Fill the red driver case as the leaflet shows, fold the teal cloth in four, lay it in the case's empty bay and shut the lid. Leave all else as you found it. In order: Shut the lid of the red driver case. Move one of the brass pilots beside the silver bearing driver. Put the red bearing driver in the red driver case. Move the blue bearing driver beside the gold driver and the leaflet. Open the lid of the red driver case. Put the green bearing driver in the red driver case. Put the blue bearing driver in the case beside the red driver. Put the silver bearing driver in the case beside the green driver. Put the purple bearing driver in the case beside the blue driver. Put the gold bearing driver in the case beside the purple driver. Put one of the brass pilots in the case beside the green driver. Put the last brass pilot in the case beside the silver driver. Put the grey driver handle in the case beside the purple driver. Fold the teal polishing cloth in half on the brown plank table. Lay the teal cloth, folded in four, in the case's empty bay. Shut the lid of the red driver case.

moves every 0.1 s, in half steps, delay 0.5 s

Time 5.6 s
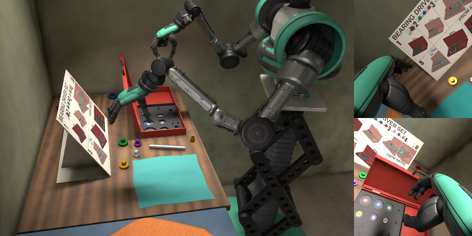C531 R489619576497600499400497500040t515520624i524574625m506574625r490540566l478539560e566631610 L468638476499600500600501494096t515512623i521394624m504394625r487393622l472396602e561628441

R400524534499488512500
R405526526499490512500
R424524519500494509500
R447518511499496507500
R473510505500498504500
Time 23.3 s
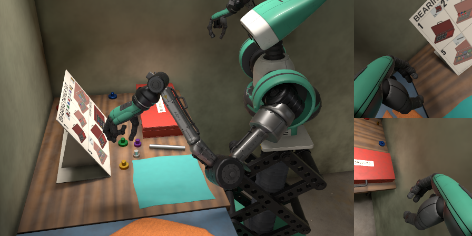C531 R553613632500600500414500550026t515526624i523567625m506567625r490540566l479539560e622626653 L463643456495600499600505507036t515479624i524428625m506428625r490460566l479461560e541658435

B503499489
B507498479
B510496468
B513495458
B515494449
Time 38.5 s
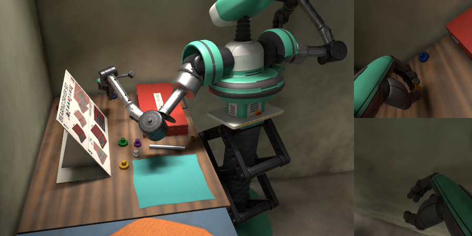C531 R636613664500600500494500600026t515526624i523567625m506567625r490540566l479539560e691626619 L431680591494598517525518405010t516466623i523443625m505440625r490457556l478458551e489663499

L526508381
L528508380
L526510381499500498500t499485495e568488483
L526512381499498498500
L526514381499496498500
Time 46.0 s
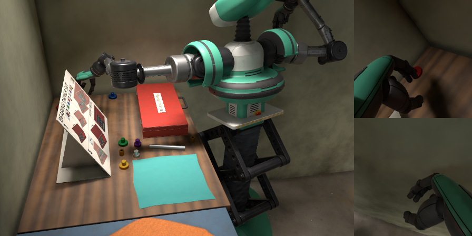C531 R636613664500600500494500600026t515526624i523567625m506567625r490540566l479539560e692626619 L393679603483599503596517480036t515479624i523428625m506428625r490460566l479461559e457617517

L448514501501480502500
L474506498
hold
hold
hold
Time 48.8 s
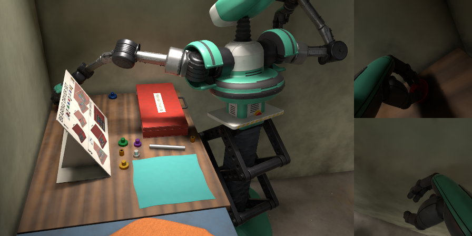C531 R636613664500600500494500600026t515526624i523567625m506567625r490540566l479539560e692626618 L363696603483598497597518519012t515467624i523442625m506439626r490460566l479461559e453614560

L503468501t500489497r500500497l500500498
L515446503500504500500l500499498
L537430505500510500500r500499498l500499498
L563428507500518500500t500486495i499505498m500509496
L585434511499526498500t500484494l500499499
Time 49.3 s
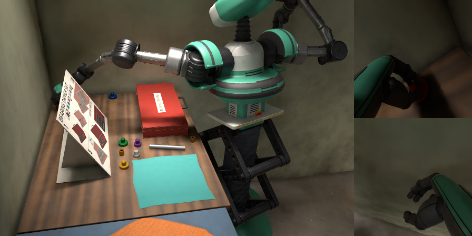C531 R636613664500600500494500600026t515526624i523567625m506567625r490540566l479539560e692626618 L363696603483598497597517519010t515466624i523443625m506440626r490460561l479460555e453614560

L603444514499532498500t500482493i499506497m500511495r499499499l500499499
L610450518499534498500i499506498
L609456516499534498500t500483494r500499499
L601464514499536498500r500498499
L588474511499534498500e511538428
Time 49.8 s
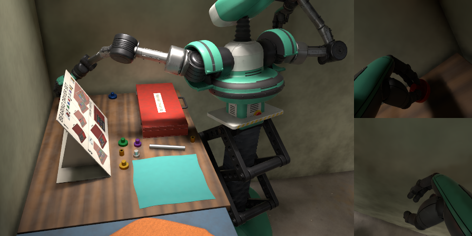C531 R636613664500600500494500600026t515526624i523567625m506567625r490540566l479539560e692626618 L372683605482598498598518510009t516466624i523443625m506441626r490459557l479459552e454602545

L575482509499530498500
L567486509499528498500
L570490512499530498500e512638455
L586486517499534498500e520658466
L598484513499538498500e527626474
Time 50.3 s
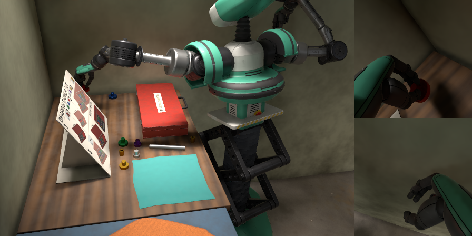C531 R636613664500600500494500600026t515526624i523567625m506567625r490540566l479539560e692626618 L398671609483598503597518481009t516466624i524444625m507441626r490457556l478458551e457606523

L605478514500542500500
L608482514500542500500
L607480517500542500500
L599484515499538498500
L578488510499532498500
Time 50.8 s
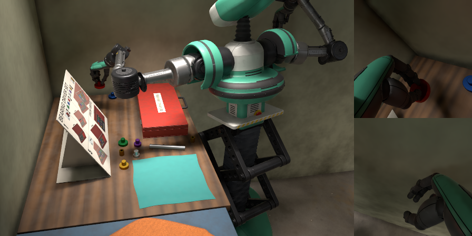C531 R636613664500600500494500600026t515526624i523567625m506567625r490540566l479539560e692626618 L417668613485599508588517456009t516466624i524444625m507441626r490457556l478458551e461634514

L554492507499522498500
L527496504
hold
Lt499483494i499505498
hold
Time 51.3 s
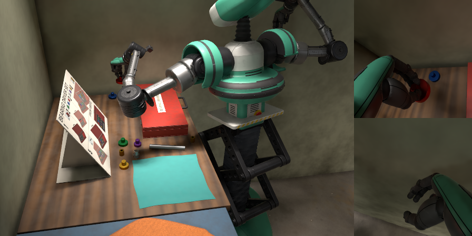C531 R636613664500600500494500600026t515526624i523567625m506567625r490540566l479539560e692626618 L443663617487598513568518429009t516466624i524444625m507441626r490457556l478458551e465642511

hold
B498501505
B494503516
B487507532
L500498496 B481509547
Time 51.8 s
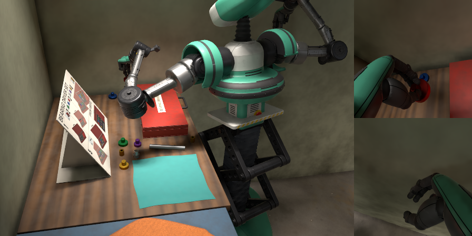C531 R636613664500600500494500600026t515526624i523567625m506567625r490540566l479539560e692626618 L448662618489599513563517424009t516466624i524444625m507440626r490457556l478458551e465643511

B475512560
B472513570
B469514576
B468514579
B468515578
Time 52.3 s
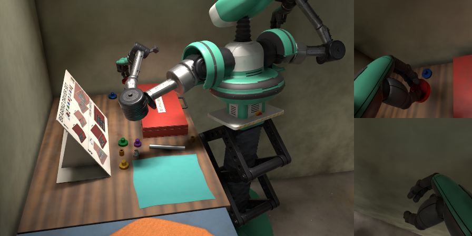C531 R630613665500600500488500599026t515526624i523567625m506567625r490540566l479539560e687626622 L445662607488599512568517428009t516466624i524444624m507440626r490457556l478458551e469642497

B470514574
B473512565
B478510554
B484508540
B490505525
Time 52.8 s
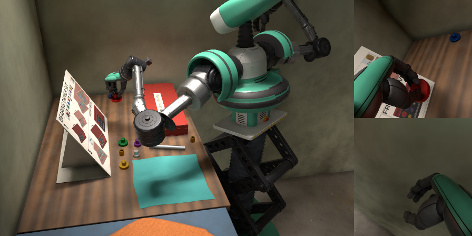C531 R608613658500600500467500594026t515526624i523567625m506567625r490540566l479539560e675626630 L440662562486599509582517445009t516466624i524444624m507440626r490457556l478458551e486642463

Lt499483494m499512494 B496503512
B498505513
B496510525
B492516541
B490522554
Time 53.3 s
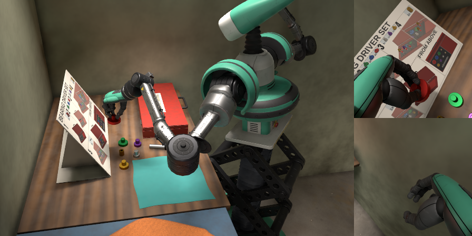C531 R590613648500600501448499585026t515526624i523567625m506567625r490540566l479539560e660626635 L446662519484598507591517463009t515466624i524444624m507440626r490457556l478458551e511643433

B488526565
B486529573
B485530578
B485530579
B485529576
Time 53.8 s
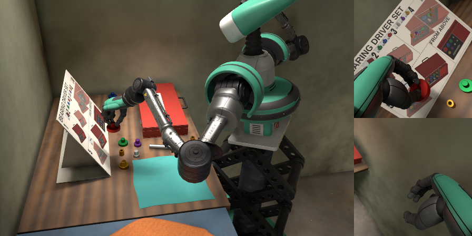C531 R578613643500600500439500580026t515526624i523567625m506567625r490540566l479539560e648626635 L448662500484599504595517473009t515466624i524444624m507441625r490457556l478458551e524642417

B486527569
B489523559
B492518546
B495512531
B497506515
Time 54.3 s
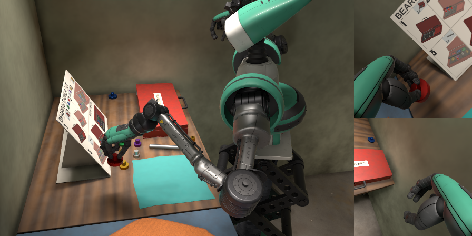C531 R549613620500600500421500562026t515526624i523567625m506567625r490540566l479539560e618626631 L460662448483599500599517498009t515466624i524444624m507441625r490457556l478458551e555642388

Li499504499
hold
hold
hold
hold
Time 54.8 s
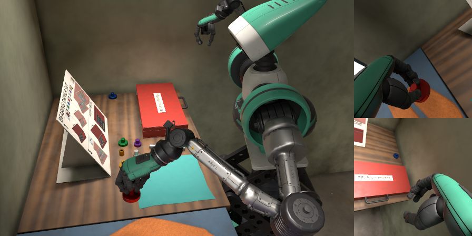C531 R535613601500600501412500548026t515526624i523567625m506567625r490540566l479539560e603626625 L475662417483599498598517514009t515466624i524444624m507441625r490457556l478458551e576643376

hold
R499500503
R496502505498502501500
R490502507495502503500e496504502
R485502510493504504500e495508503
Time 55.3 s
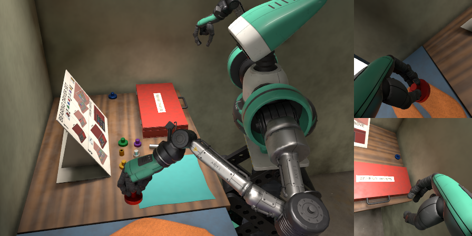C531 R535613602500600500412500547026t515526624i523567625m506567625r490540566l479539560e603626625 L476662417483599497597517514009t515466624i524444625m507441625r490457556l478458551e576642375

R481502515493504504500e492512502 Le500500500
R477506517491506505500e489514501
R473508521489506506500e491516500
R469512523488508507500e491520500
R464512526488508507500e485520501
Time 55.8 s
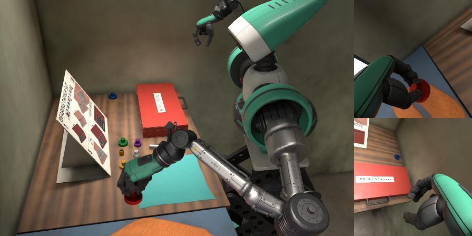C531 R533613603499600498413500548026t515526624i523567625m506567625r490540566l479539560e603627625 L475662417483599497598517514009t515466624i524444625m507441625r490457556l478458551e575643375

R459516529488508507500e480522502
R454518532488510507500e480522502
R451524531486510508500e479524500
R448528530488512507500e478526501
R443534533488512507500e472528499
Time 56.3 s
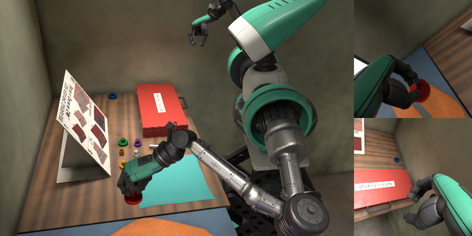C531 R527615607494599489415501553026t515526624i523567625m506567625r490540566l479539560e600631625 L475662417483599497597517514009t515466624i524444625m507441625r490457556l478458551e575643375

R438536532488512504500e470526500
R437542530488510504500e470524498
R435546526490510503500e465524498
R431548524493510504500e465524498
R429550520496510502500e462520498
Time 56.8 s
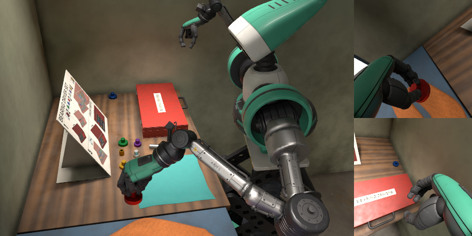C531 R514621614488597479420503560026t515526624i523567625m506567625r490540566l479539560e594637626 L476662417483599497598517514009t515466624i524444625m507441625r490457556l478458551e575643375

R428554518498510501500e460516497
R428554514500510500500e460518497
R429558511502508499500e459516495
R431556508506508499500e459514495
R433554507509506500500e460510494
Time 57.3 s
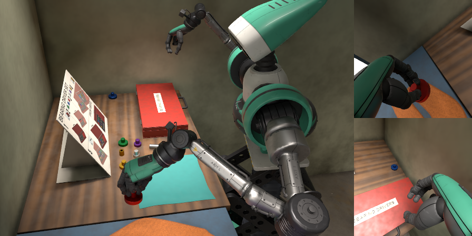C531 R497632621484594471425508566026t515526624i523567625m506567625r490540566l479539560e586642626 L475662417483599497598517514009t515466624i524444625m507441625r490457556l478458551e575643375

R436554503511504499500e460510494
R439550501512504498500e460506494
R444548501513504500500e465504494
R446544502515502499500e468502495
R449540503516502500500e468498495
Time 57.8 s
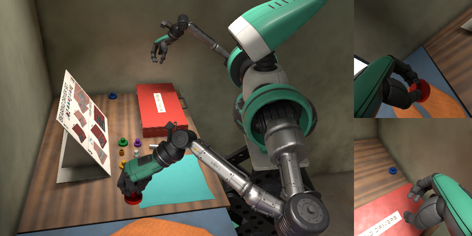C531 R479646624484595474430508571026t515526624i523567625m506567625r490540566l479539560e575645625 L475662417483599497597517514009t515466624i524444625m507441625r490457556l478458551e575642375

R454538502518502499500e470498496
R459534504518500499500e475496495
R464530506518500499500e476492497
R469524506518500499500e480492497
R473520505516498500500e480492497 Lt498483494i499503499m499513494
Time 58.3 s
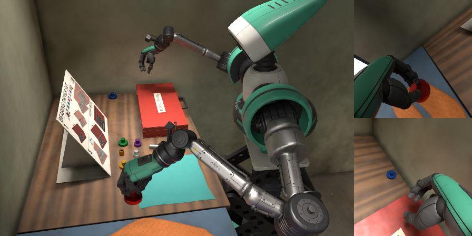C531 R465658625486598485432502573026t515526624i523567625m506567625r490540566l479539560e566645623 L475662417483599497597517514009t515466624i524444625m507441625r490457556l478458551e576642375

R476516506513498500500e483492498
R481514506513498500500e486492499
R483512507513500500500e487494498
R487506505512500501500e490494499
R490504503507500501500e493496499
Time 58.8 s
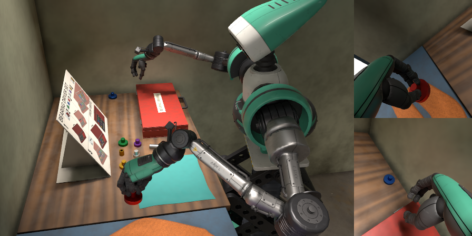C531 R455666626488599500432491573026t515526624i523567625m506567625r490540566l479539560e560643622 L475662417483599497598517514009t515466624i524444625m507441625r490457556l478458551e576642375

R495504503504498500500e496496500
R496502502
hold
hold
hold
